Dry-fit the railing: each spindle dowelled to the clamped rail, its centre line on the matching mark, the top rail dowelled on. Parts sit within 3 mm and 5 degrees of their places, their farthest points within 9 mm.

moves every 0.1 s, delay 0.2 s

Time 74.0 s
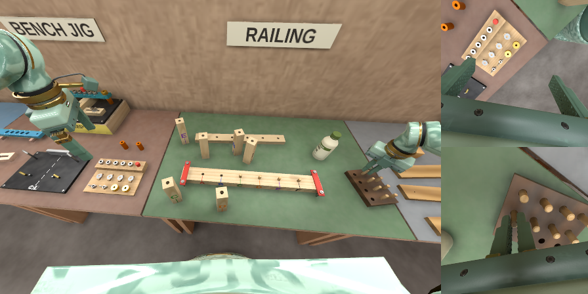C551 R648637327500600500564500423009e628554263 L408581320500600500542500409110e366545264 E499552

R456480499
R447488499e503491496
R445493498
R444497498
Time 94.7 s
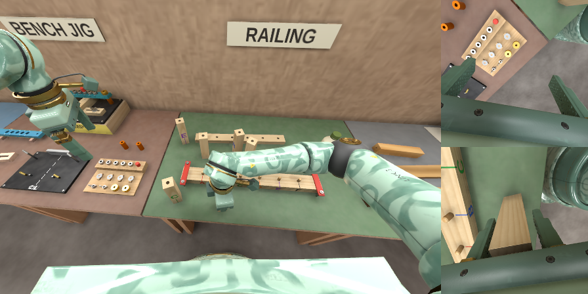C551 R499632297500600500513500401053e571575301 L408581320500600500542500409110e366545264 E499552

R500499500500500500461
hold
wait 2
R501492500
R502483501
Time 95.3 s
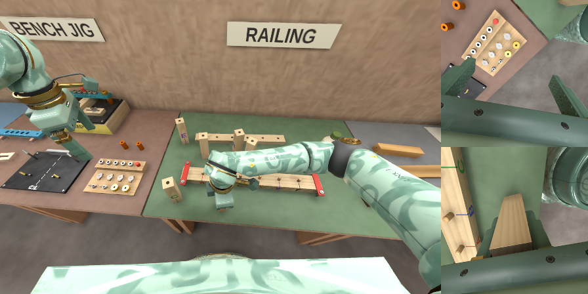C551 R499632297500600500513500401034e571575301 L408581320500600500542500409110e366545264 E499552

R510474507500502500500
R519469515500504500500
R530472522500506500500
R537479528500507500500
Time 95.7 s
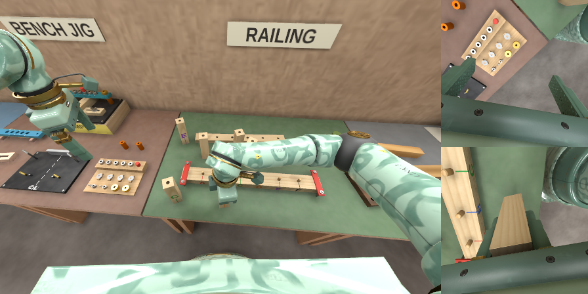C551 R504622300500600500510500400034e576569303 L408581320500600500542500409110e366545264 E499552

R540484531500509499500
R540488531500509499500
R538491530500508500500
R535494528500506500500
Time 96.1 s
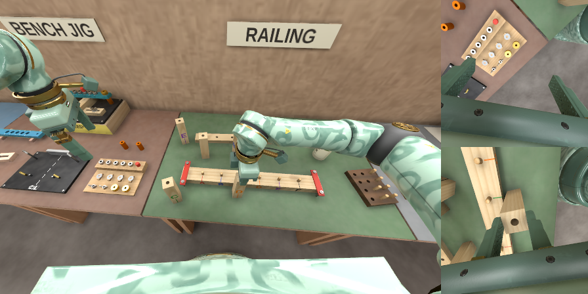C551 R521614313500600500498500400034e591562300 L408581320500600500542500409110e366545264 E499552

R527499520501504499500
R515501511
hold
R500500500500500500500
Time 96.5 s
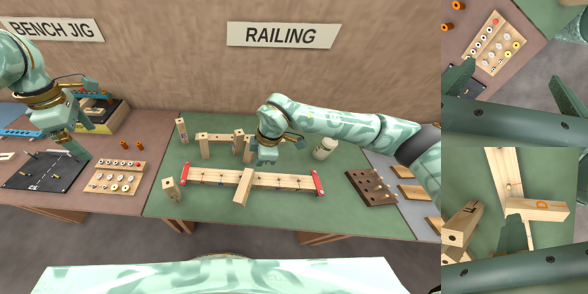C551 R532613322500600500491500400000e599559296 L408581320500600500542500409110e366545263 E499552

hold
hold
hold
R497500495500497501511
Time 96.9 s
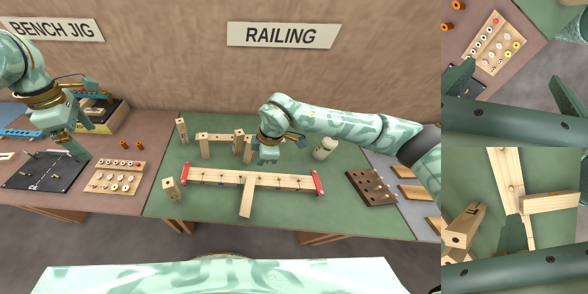C551 R532613322500600500491500400000e599559296 L408581320500600500542500409110e366545264 E499552

R495500491500493502520
R495501490500489503500
R495501491500487503507
R495502491500486503500
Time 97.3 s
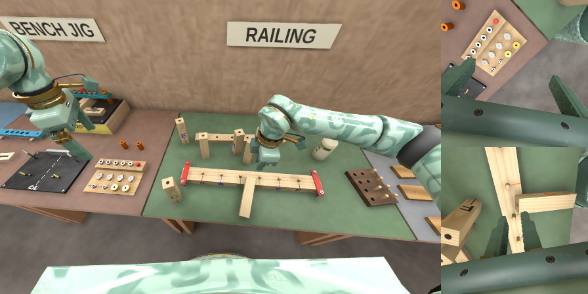C551 R531614319497600500501500400020e600560295 L408581320500600500542500409110e366545264 E499552

R495502492500486504507
R495503493499486504500
R496503494499486503507
R497503494499486503500
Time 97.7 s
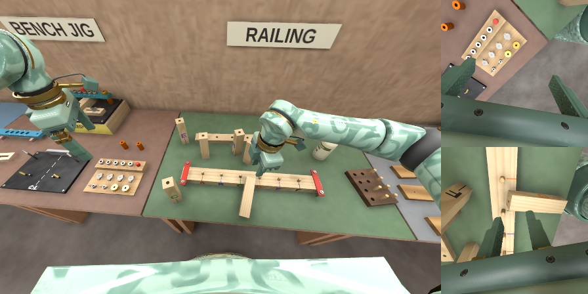C551 R528615316492600498522500402034e601561294 L408581320500600500542500409110e366545264 E499552

R497503494498486504506
R497504495498485504500
R497504495499486503506
R497505495499486503500
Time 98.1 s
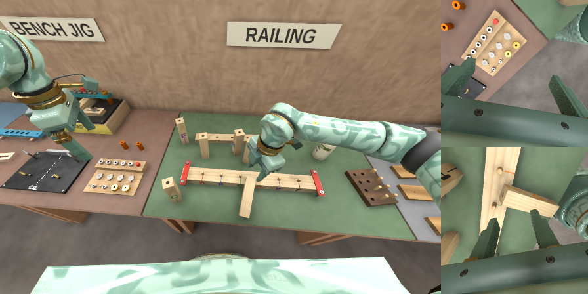C551 R527616314488599494543500410047e602561294 L408581320500600500542500409110e366545264 E499552

R498505495498486503500
R498505496498486503500
R498505496498486503500
R498506496497486503500
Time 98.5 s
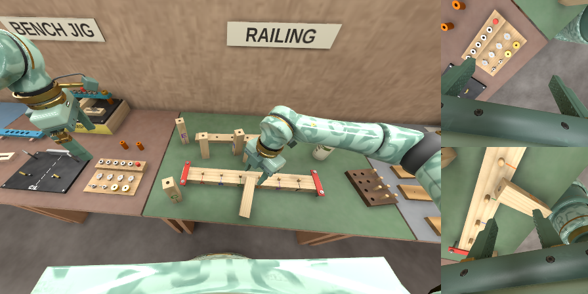C551 R526619312485598489561500421053e601562293 L408581320500600500542500409110e366545264 E499552

R499506497497486502500
R499506497497486502500
R499505497498486502500
R500506498498486502500
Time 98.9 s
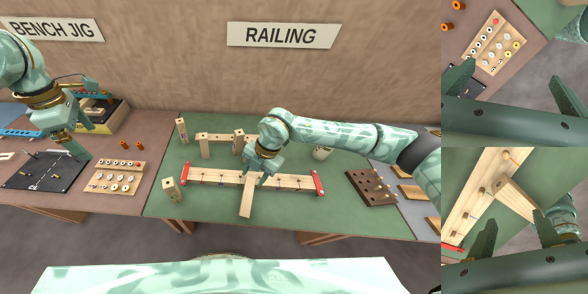C551 R525621310485597481577500436053e600562294 L408581320500600500542500409110e366545264 E499552

R500507498497486502500
R500507499497486502500
R500507499497486502500
R501508499497486501500
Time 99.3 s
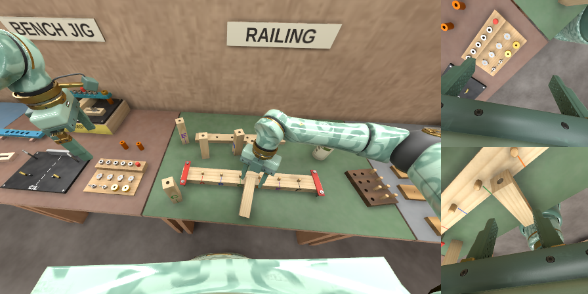C551 R525625310487596474589500454053e598562296 L408581320500600500542500409110e366545264 E499552

R501509499497487501500
R500511500497490501500
R500512501499495500500
R501508500500498500500
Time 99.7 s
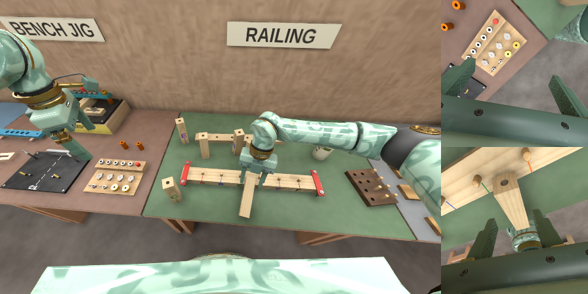C551 R525629310490594467596500472053e594563298 L408581320500600500542500409110e366545264 E499552

hold
R500500500
hold
hold
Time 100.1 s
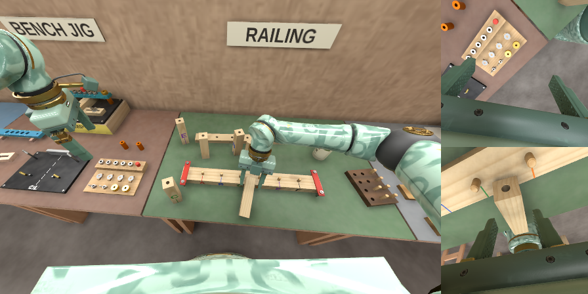C551 R525631310491594467596500473053e594564298 L408581320500600500542500409110e366545264 E499552

R500505498
R499511496
R498516494
R498518493
R498518494
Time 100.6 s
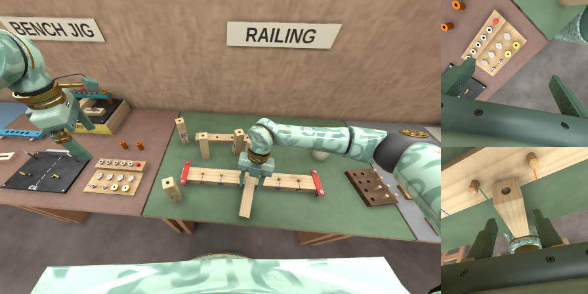C551 R525635308491594467596500473053e593566297 L408581320500600500542500409110e366545264 E499552

R499516494
R499513495
R499510496
hold
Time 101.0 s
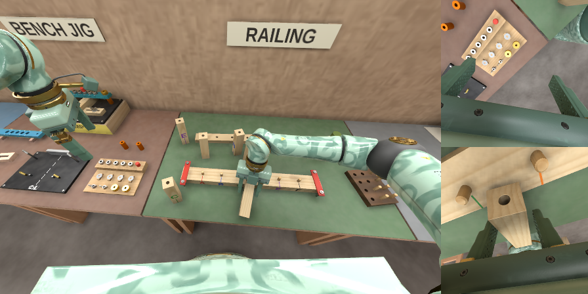C551 R524643306491594467596500473053e592570296 L408581320500600500542500409110e366545264 E499552

R500501499
hold
R500500500500500500460
R500499500500500500460
R500499500500500500460
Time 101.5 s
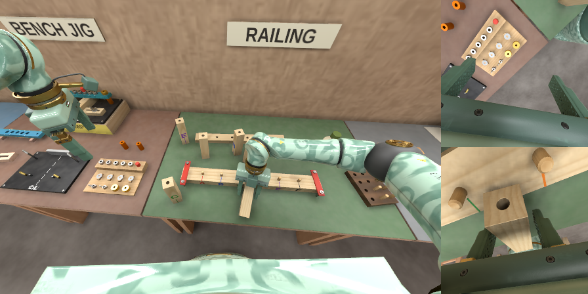C551 R524644305491594467596500473053e591571296 L408581320500600500542500409110e366545264 E499552

R500500500500500500490
R500500500500500500490
R500499499500500500490
hold
hold
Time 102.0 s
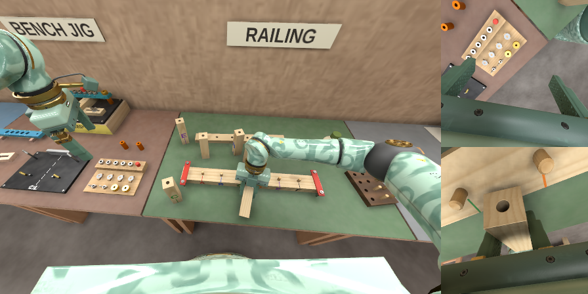C551 R524644306491594467596500473034e591571296 L408581320500600500542500409110e366545264 E499552

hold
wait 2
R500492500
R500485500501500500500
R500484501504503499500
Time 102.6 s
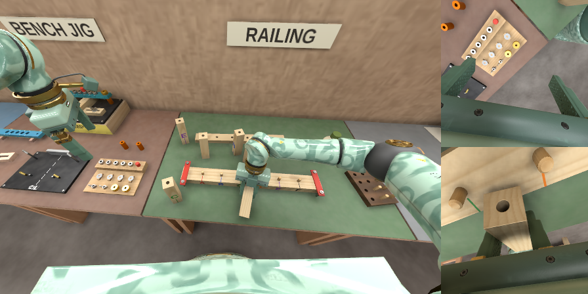C551 R524643305491594467596500473034e592570296 L408581320500600500542500409110e366545264 E499552

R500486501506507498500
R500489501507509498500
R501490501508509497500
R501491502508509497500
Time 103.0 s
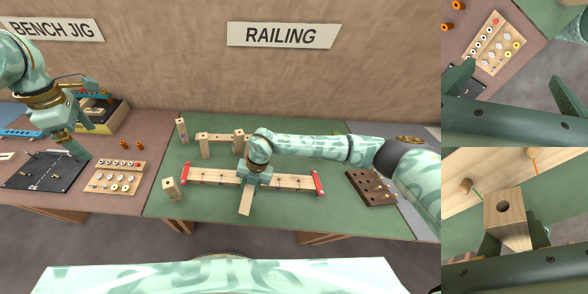C551 R524637306491597476594500465034e595568295 L408581320500600500542500409110e366545264 E499552

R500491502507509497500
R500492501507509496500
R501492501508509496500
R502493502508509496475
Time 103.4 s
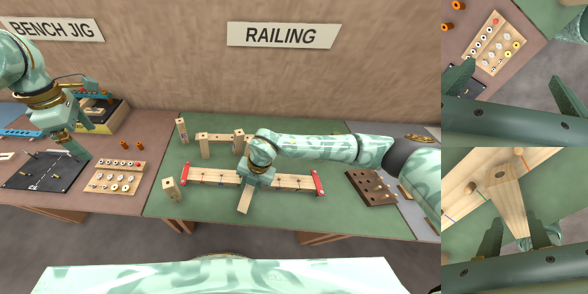C551 R524633307493599488588500453024e596566295 L408581320500600500542500409110e366545264 E499552

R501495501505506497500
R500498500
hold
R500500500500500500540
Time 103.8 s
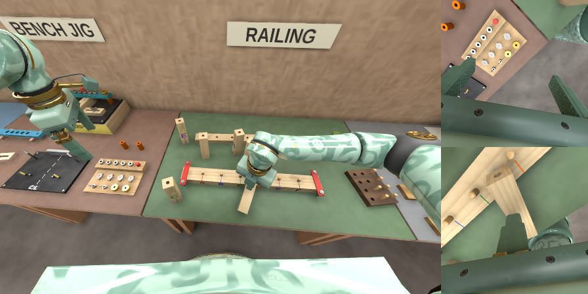C551 R524631308497600496583501445000e596565296 L408581320500600500542500409110e366545264 E499552

R501500500498499501540
R502501502495497503540
R502501503493495504500
R502501503492494505500
